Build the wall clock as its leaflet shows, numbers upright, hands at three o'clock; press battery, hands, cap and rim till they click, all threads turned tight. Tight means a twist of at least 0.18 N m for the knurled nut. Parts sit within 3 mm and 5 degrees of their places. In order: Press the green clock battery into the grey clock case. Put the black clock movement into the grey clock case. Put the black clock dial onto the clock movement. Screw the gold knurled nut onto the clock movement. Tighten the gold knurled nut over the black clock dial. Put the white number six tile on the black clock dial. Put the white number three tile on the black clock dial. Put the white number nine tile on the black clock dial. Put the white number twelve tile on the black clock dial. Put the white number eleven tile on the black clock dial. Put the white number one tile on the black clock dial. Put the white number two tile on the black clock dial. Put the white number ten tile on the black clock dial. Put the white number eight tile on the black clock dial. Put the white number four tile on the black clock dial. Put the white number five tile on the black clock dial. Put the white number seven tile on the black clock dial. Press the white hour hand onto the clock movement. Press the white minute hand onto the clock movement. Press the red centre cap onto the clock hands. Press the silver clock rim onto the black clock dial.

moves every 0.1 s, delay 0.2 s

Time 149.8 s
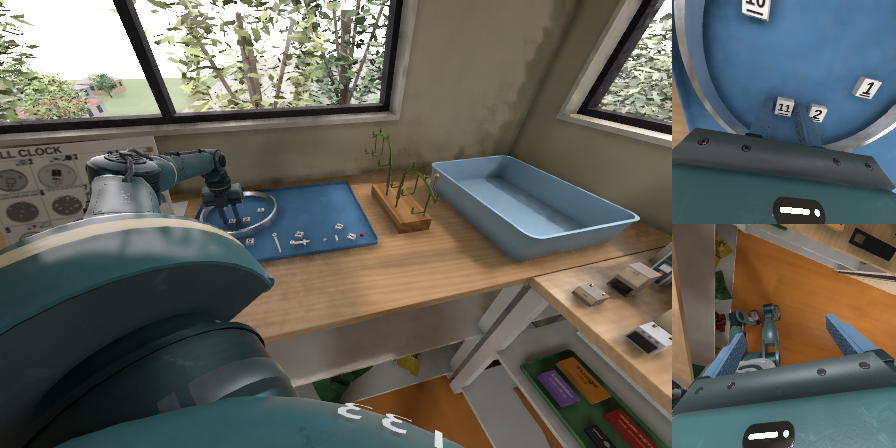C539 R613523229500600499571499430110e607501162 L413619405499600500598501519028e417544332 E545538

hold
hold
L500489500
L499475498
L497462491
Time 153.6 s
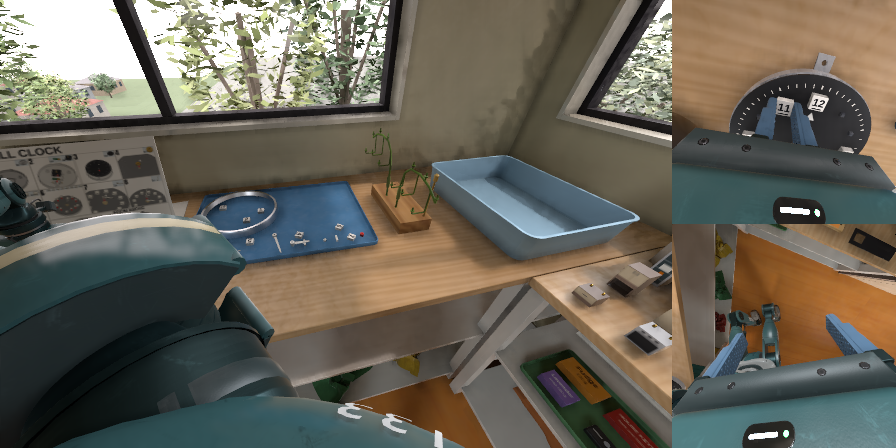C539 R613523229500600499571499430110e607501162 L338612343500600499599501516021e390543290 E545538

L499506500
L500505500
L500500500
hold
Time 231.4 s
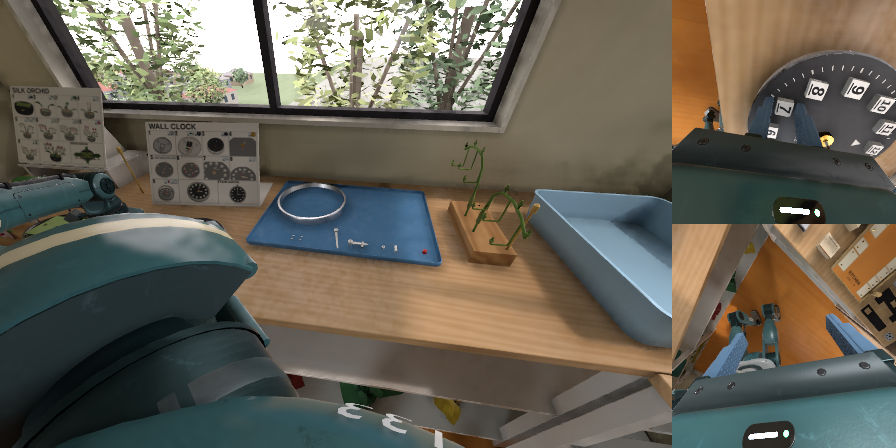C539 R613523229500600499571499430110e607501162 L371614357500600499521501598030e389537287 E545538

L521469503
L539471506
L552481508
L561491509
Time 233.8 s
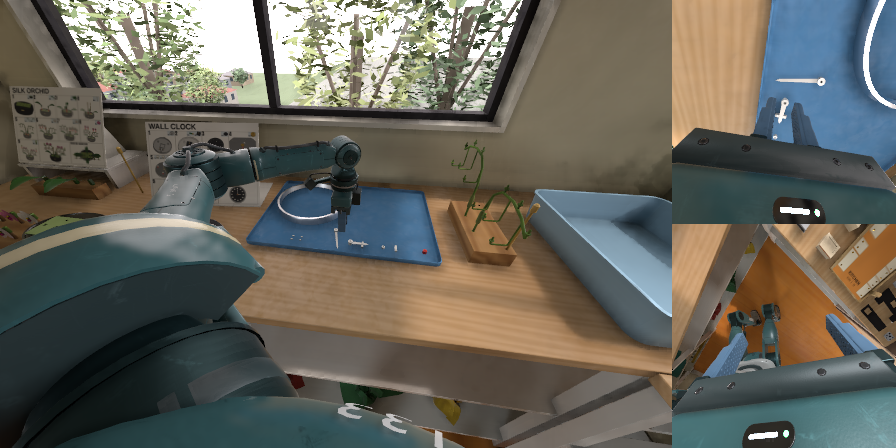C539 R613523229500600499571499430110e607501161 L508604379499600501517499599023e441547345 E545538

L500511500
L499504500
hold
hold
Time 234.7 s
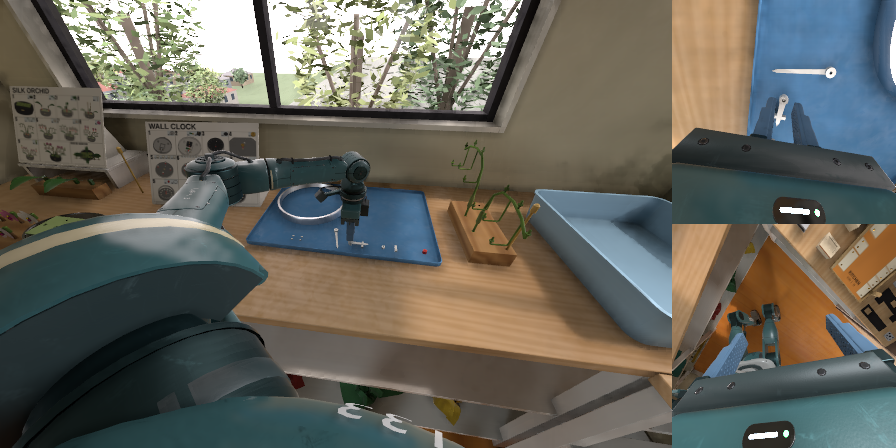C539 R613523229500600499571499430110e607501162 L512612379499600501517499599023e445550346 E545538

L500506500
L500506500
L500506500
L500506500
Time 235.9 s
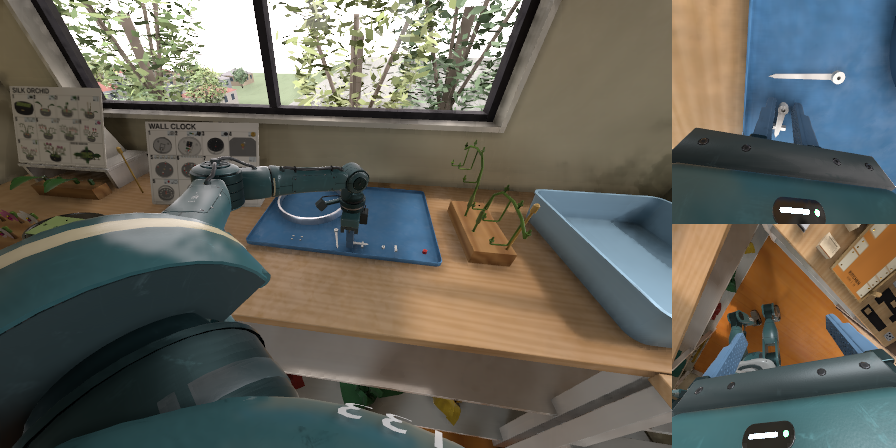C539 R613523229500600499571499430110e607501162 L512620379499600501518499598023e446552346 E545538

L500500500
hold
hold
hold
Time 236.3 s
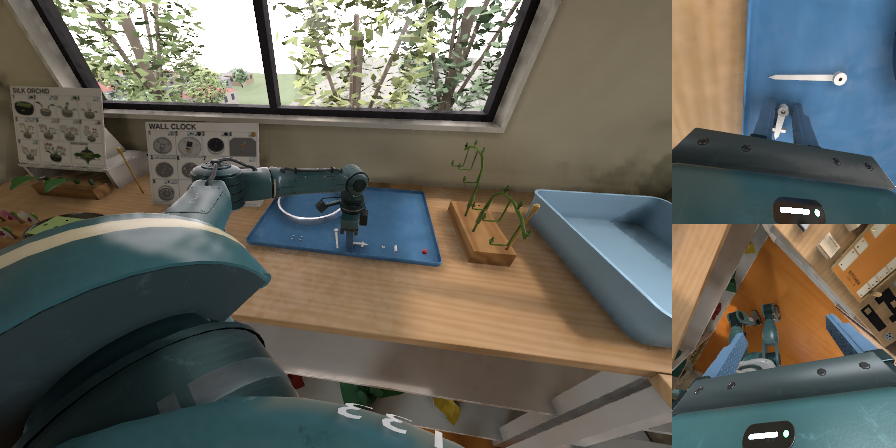C539 R613523229500600499571499430110e607501162 L512620379498600501518499598024e446553346 E545538

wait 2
L501496501
L501493501500500499477
L501494500
hold
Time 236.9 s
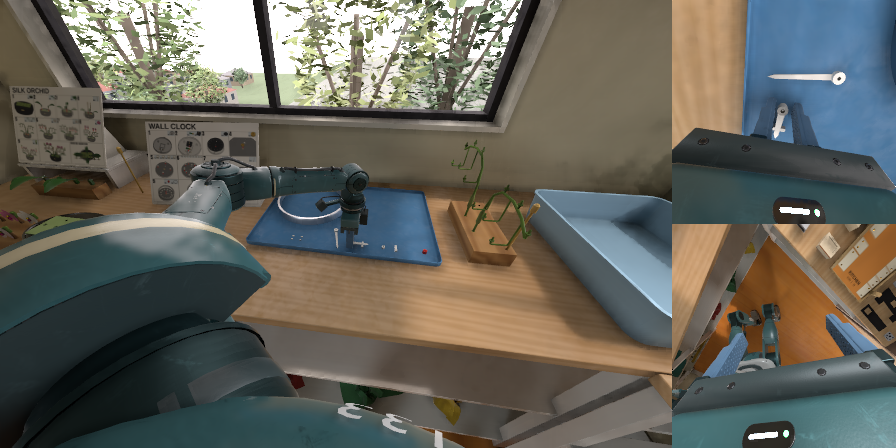C539 R613523229500600499571499430110e607501162 L513619380499600501518499598023e446553346 E545538

hold
hold
hold
L500488500
L497474500
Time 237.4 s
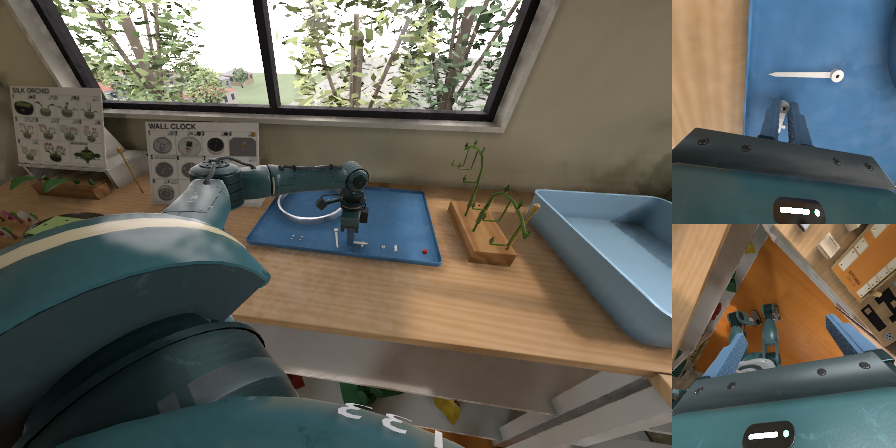C539 R613523229500600499571499430110e607501162 L513618380499600501518499598013e446552346 E545538

L486463500
L472461499499501500500
L456469498
L445482497
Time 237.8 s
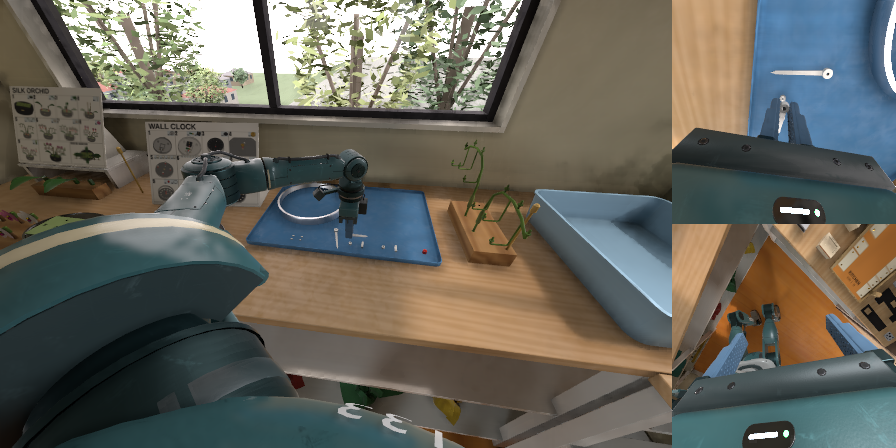C539 R613523229500600499571499430110e607501162 L510609380500600501518499598013e443549345 E545538

L438492497500500501500
L438498497
L437500498
L437500498
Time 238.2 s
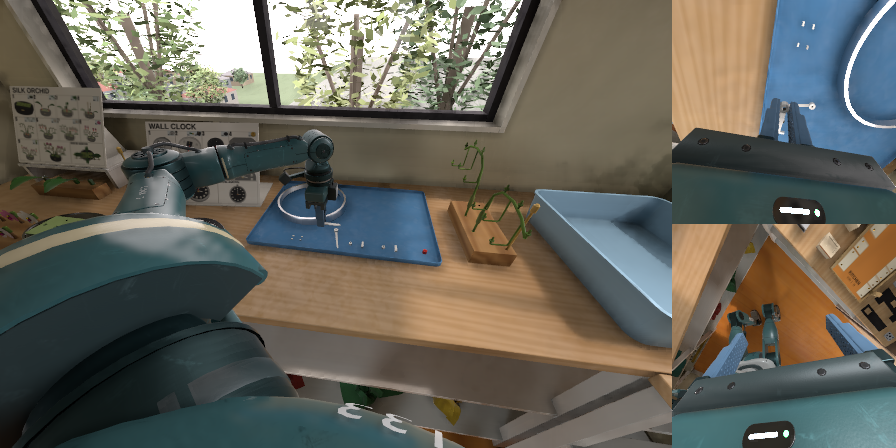C539 R613523229500600499571499430110e607501162 L488600379500600501519500598013e424544337 E545538

L438500497500501500500
L438500497e471488468
L436499498e474491467
L437499498499500500500
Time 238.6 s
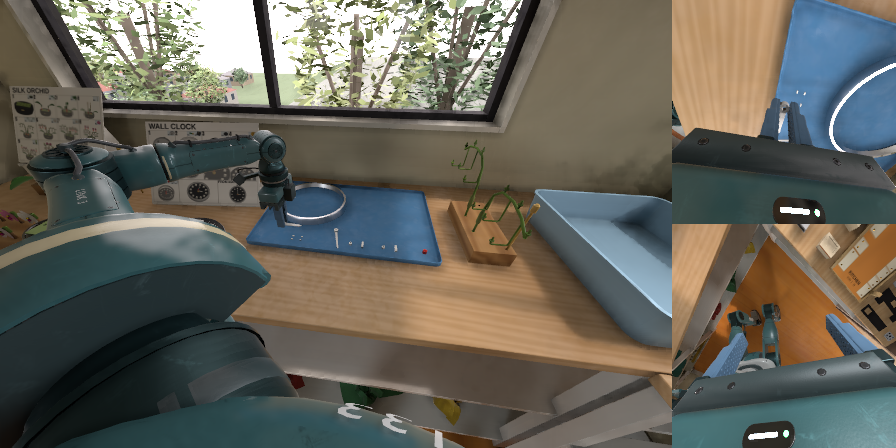C539 R613523229500600499571499430110e607501162 L461600377500600500519500598013e408537324 E545538

L437500498
L437500497
L438499498
L437500498
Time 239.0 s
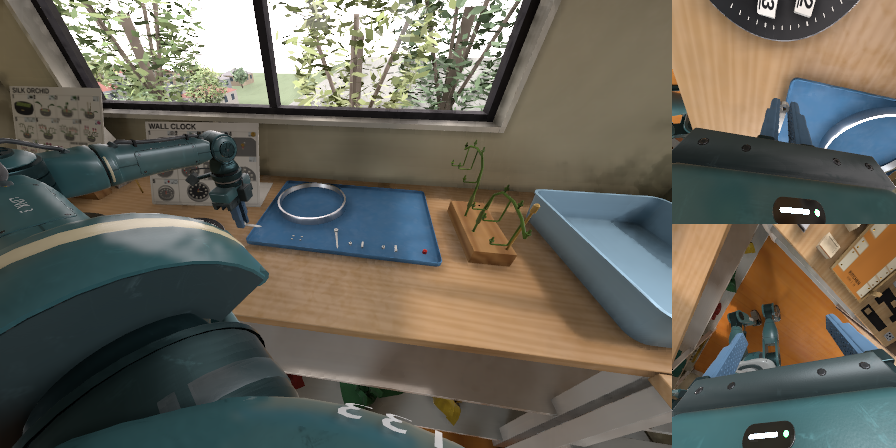C539 R613523229500600499571499430110e607501162 L433600376500600499520501598013e398533310 E545538

L437501498500501501500e493500484
L439502498
L448504498
L458506498
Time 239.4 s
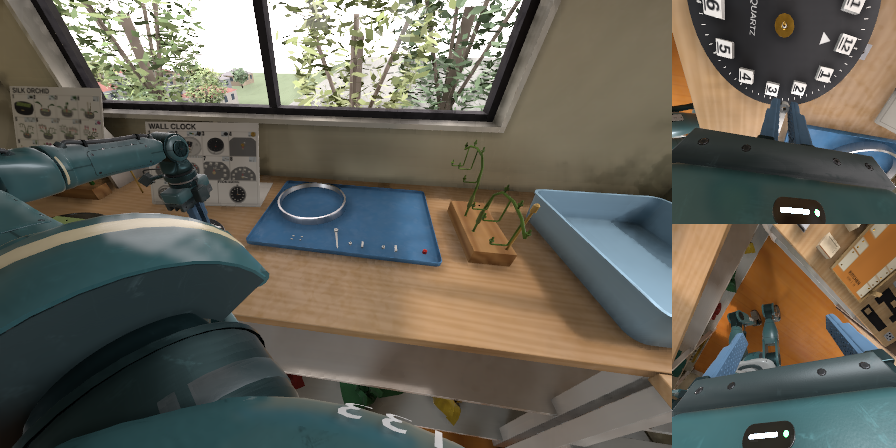C539 R613523229500600499571499430110e607501162 L405600375500600499520501598013e394531302 E545538

L473510499
L488512500
L497508501
hold
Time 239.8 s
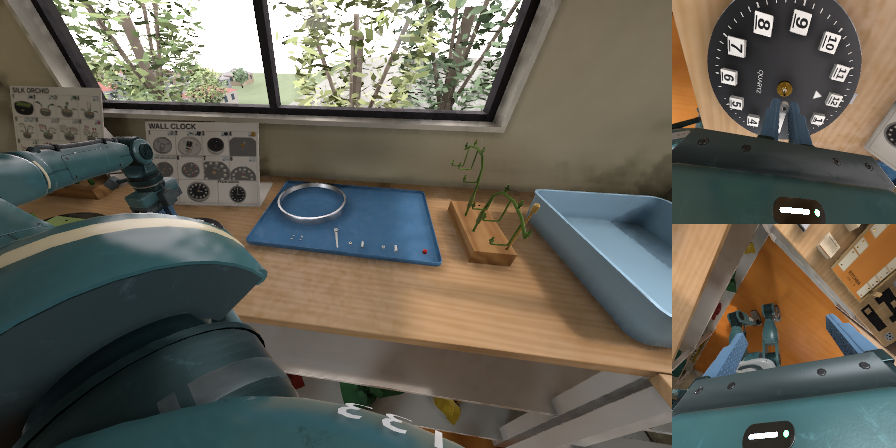C539 R613523229500600499571499430110e607501162 L387603374500600499520501598013e393532301 E545538

L500500500
hold
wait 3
L500500500500501499500
L499501500501502499500
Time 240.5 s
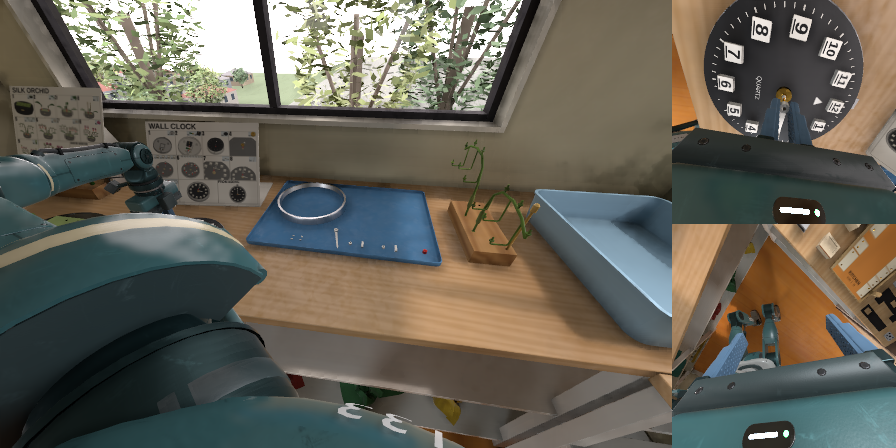C539 R613523229500600499571499430110e607501162 L386605374499600499521501598013e394533301 E545538

L499503500
L500505499
L500505500
L500505500
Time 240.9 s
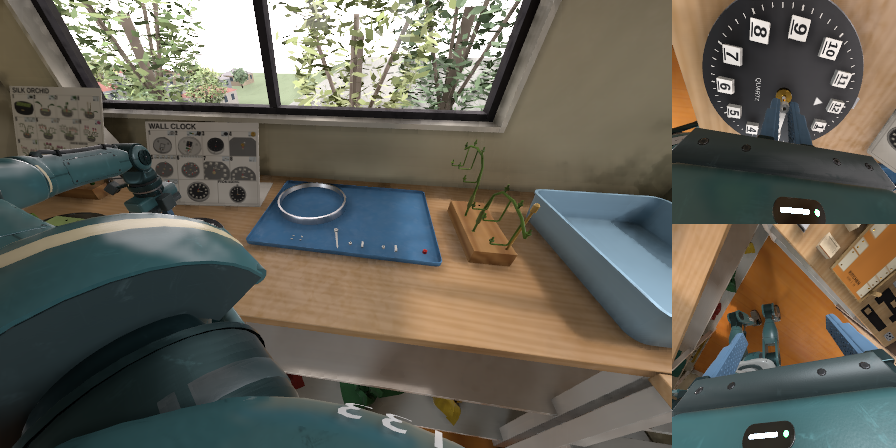C539 R613523229500600499571499430110e607501162 L386606374500600500522500597013e393533301 E545538

L500506500
L500506500
L500506500
L500506500
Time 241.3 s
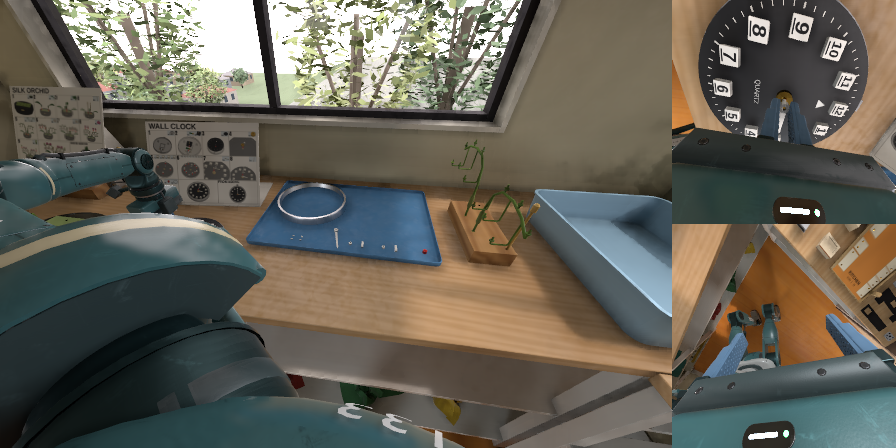C539 R613523229500600499571499430110e607501162 L386608374500600499522500597013e394533301 E545538

L500505500
L500505500
L500506500
L500506500
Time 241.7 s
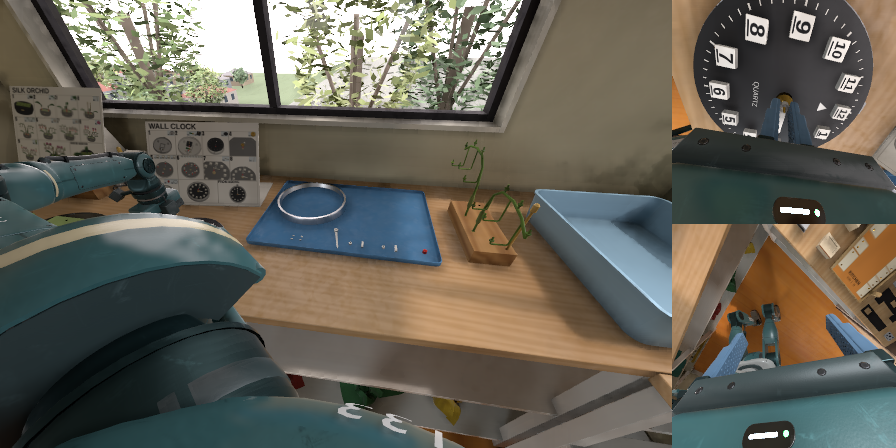C539 R613523229500600499571499430110e607501162 L386610374500600500522500597013e394534302 E545538

L500505500
L500500500
hold
hold
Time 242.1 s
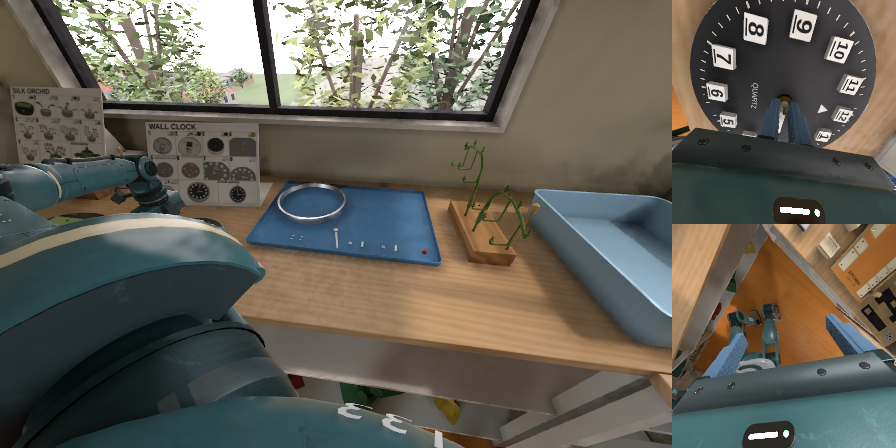C538 R613523229500600499571499430110e607501162 L386612374500600499522501597013e394534303 E545538

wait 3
L500501500
L500503500
L500505500
L500507500
hold
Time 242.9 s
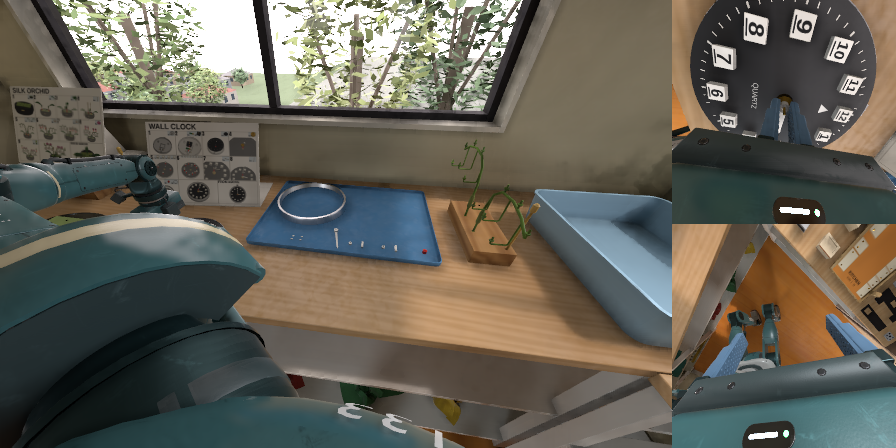C538 R613523229500600499571499430110e607501162 L386612374500600499522500597013e394534302 E545538

L500507500
L500507500
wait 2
L500503500
L500500500499500500510
L500500500500500500509
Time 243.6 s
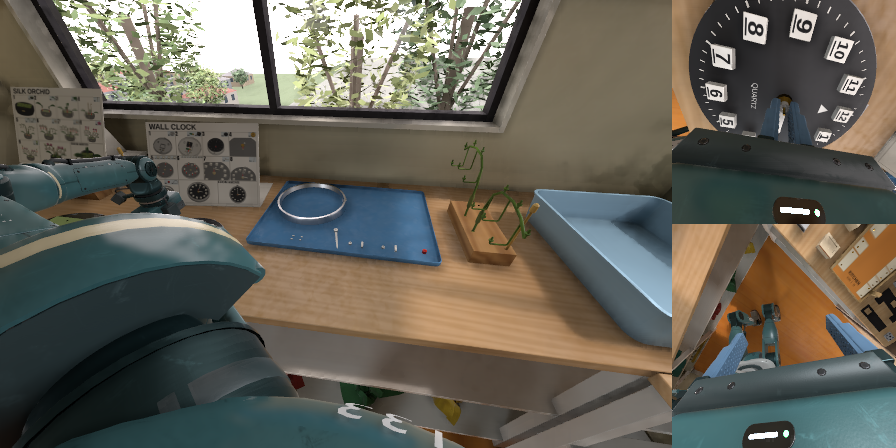C538 R613523229500600500571499430110e607501162 L386612374500600500522500597013e394534303 E545538

hold
L500499500
hold
hold
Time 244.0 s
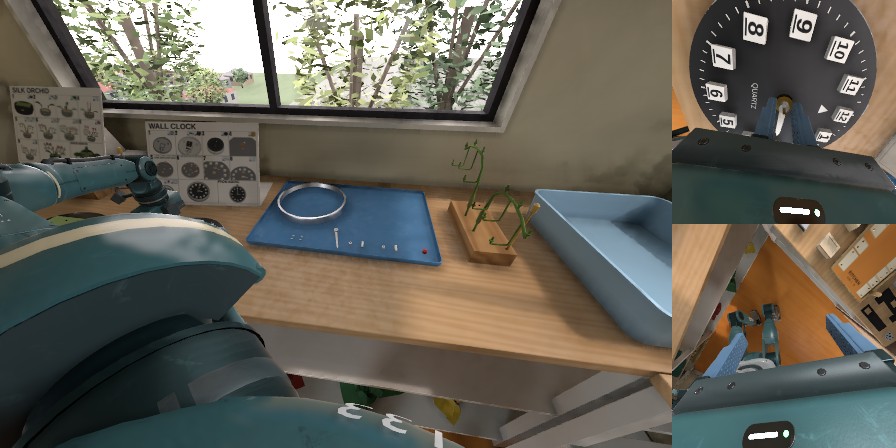C539 R613523229500600499571499430110e607501162 L386612374500600500522500597022e394534302 E545538

hold
L501489500
L504477501500501500500
L519472503500506500500
L536474505499511500500
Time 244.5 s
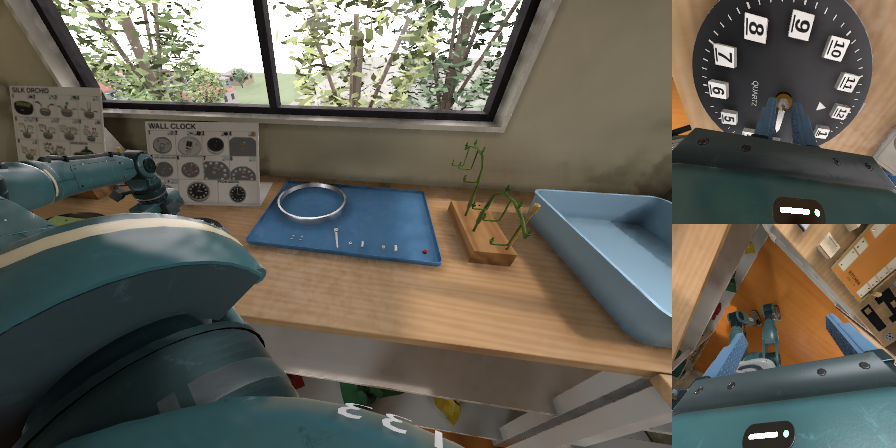C539 R613523229500600499571499430110e607501161 L386609374500600500522500597022e394534302 E545538

L549483508499514501500
L556492510500517501500
L559499510500519500500
L560501510500520499500
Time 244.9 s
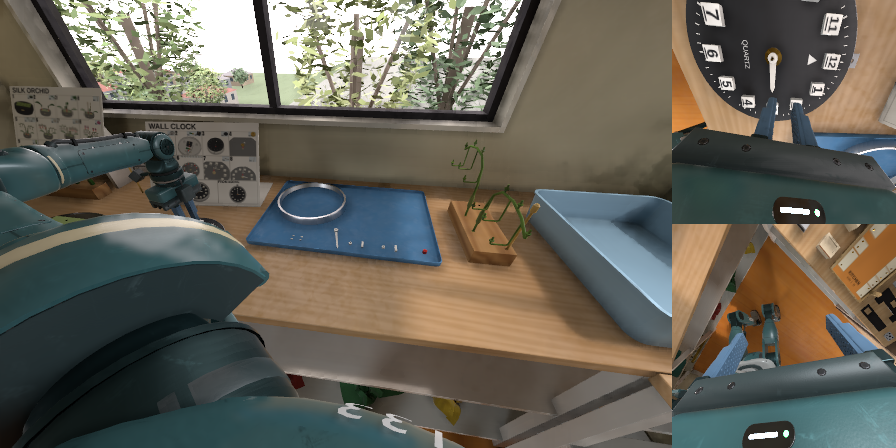C539 R613523229500600499571499430110e607501162 L403599377499600499539501592022e394531302 E545538

L559501510500521499500
L559501510500522500500
L559501511500523500500
L559502511500523500500
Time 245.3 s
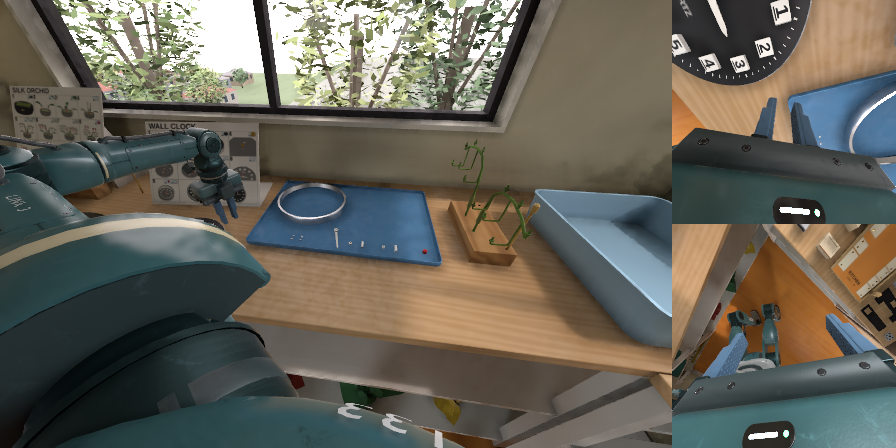C539 R613523229500600499571499430110e607501162 L429599381500600500565500576022e399533311 E545538

L560502510500524500500
L560501510500524500500
L559501510500523500500
L558501510500521500500
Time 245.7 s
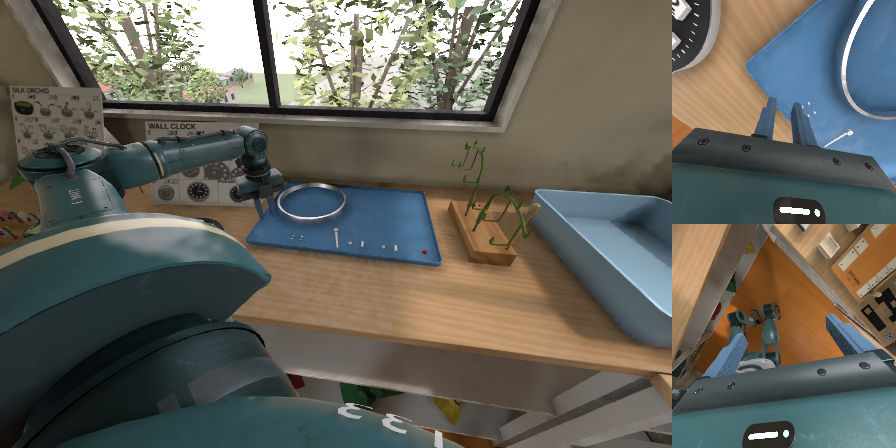C539 R613523229500600499571499430110e607501162 L455600386499600500588501548022e408538324 E545538

L558502510500521499500e539511528
L559503511500521499500e543508526
L556508511501519500500e544508522
L553514509501517500500e543508518
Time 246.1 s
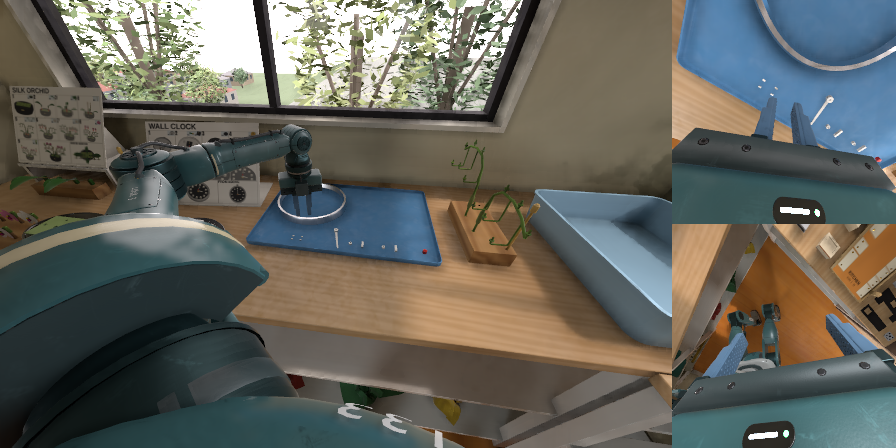C539 R613523229500600499571499430110e607501162 L480600391499600500599501517022e424544337 E545538

L539522506500515500500e533510511
L524527504500512500500
L510525502
L503518501
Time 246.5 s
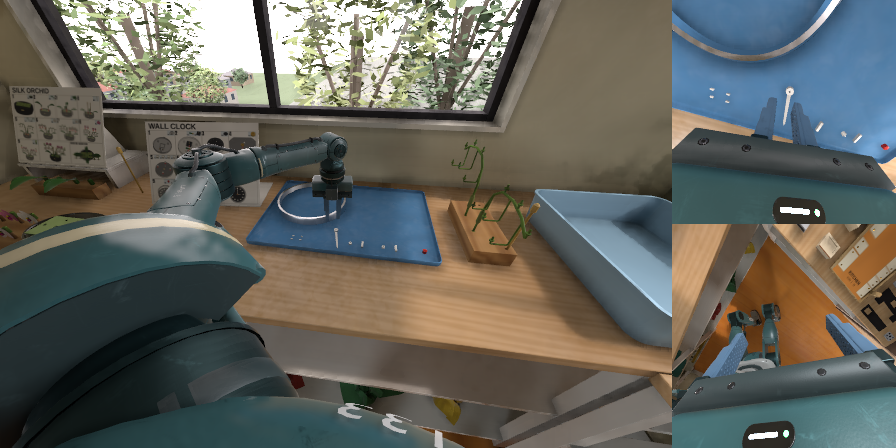C539 R613523229500600499571499430110e607501162 L500607394498600500600502492022e442547345 E545538

L500509500
hold
L499500500500501500500
hold
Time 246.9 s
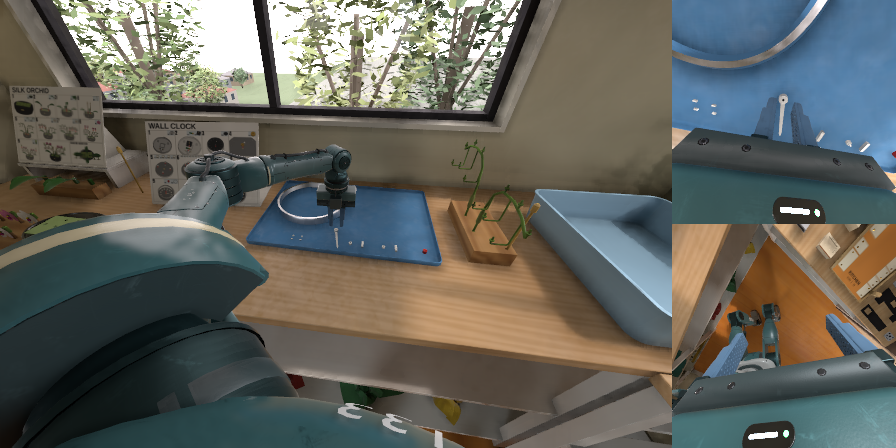C539 R613523229500600499571499430110e607501162 L502613394499600500599501490022e445550346 E545538

hold
hold
L500501500500496500500
L500502500500488500500
L500504500500487499500
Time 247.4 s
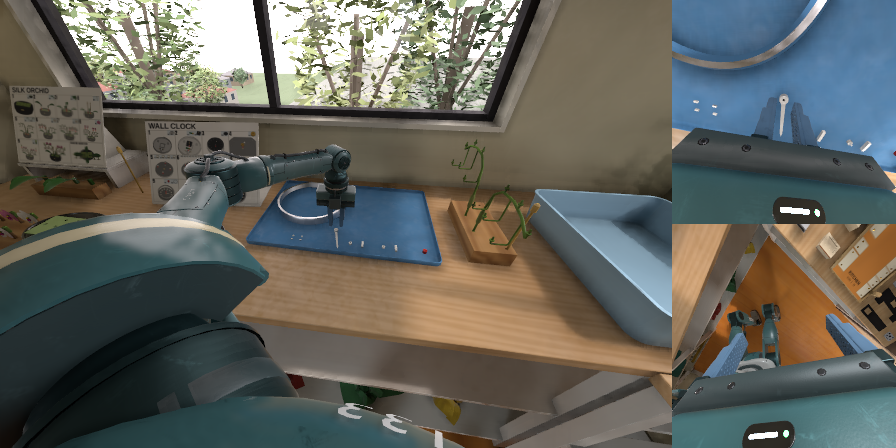C539 R613523229500600499571499430110e607501162 L502613394498600500599502489022e445550346 E545538

L500505500
L499505500
L500506500
L500506500
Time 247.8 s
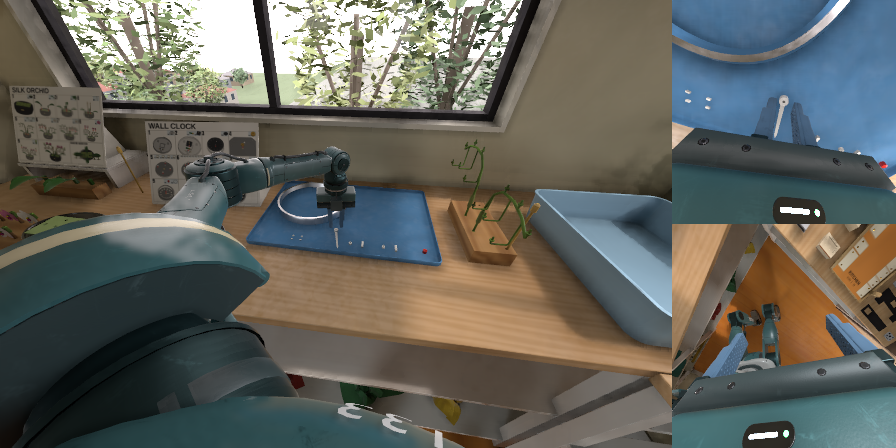C539 R613523229500600499571499430110e607501162 L502615394499600500600501502022e445551345 E545538

L500506500
L500506500
L500506500
L500506500
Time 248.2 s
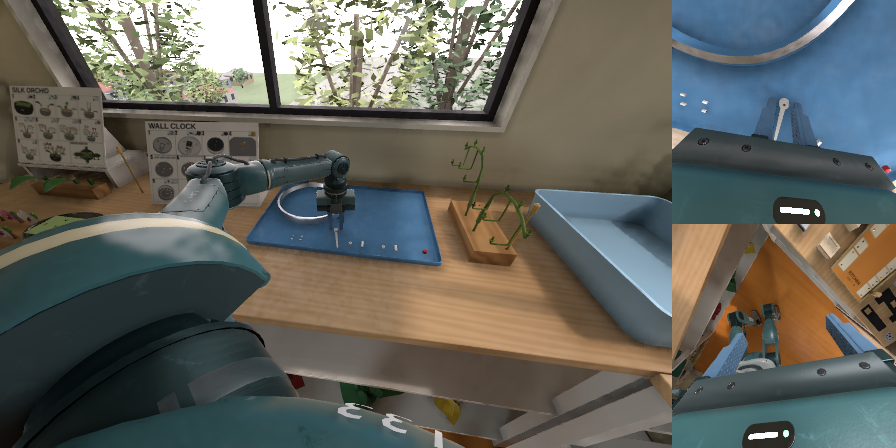C539 R613523229500600499571499430110e607501162 L501617394499600500600501502022e445552345 E545538

L500506500
L500506500
hold
L500500500
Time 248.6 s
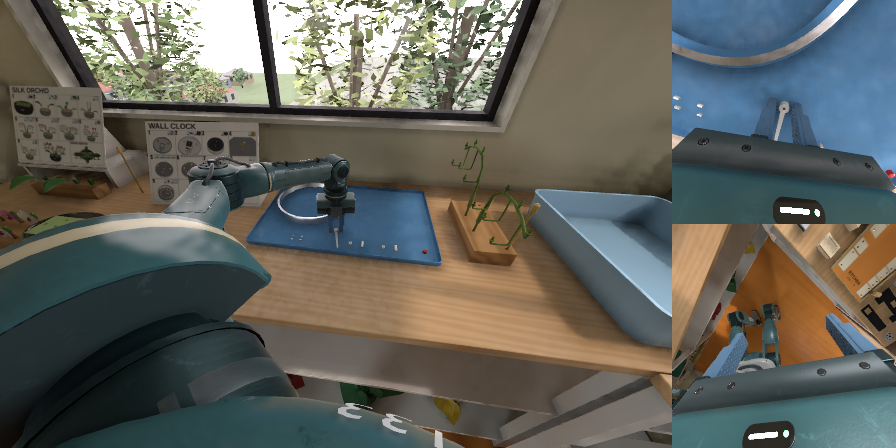C539 R613523229500600499571499430110e607501162 L502620394499600500600501502022e445553345 E545538

hold
hold
hold
hold
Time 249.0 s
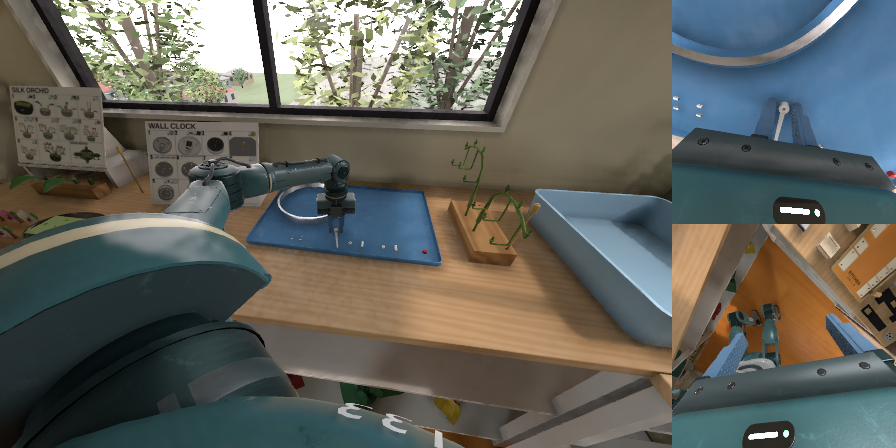C539 R613523229500600499571499430110e607501162 L502620394499600500600501502022e446553345 E545538

hold
L500499501
L500498501500499501478
hold
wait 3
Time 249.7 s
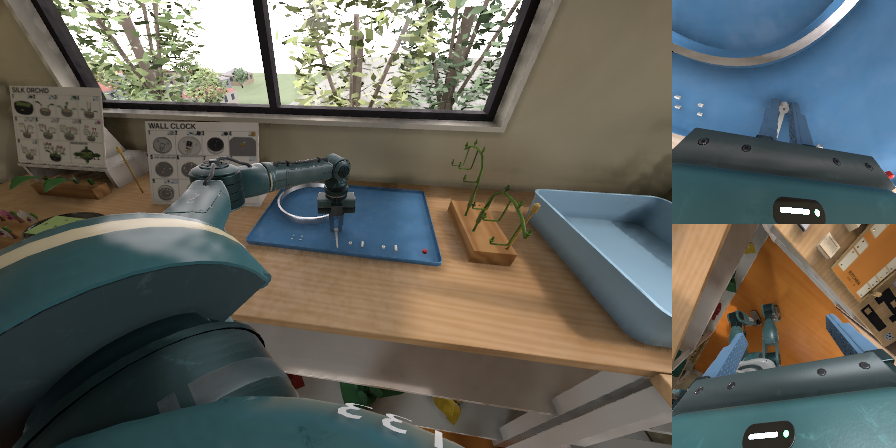C539 R613523229500600499571499430110e607501162 L502620395499600500600501503014e446553346 E545538

hold
L499489500
L498476500500499500500
L490463498501490500500
L480459496500480500500
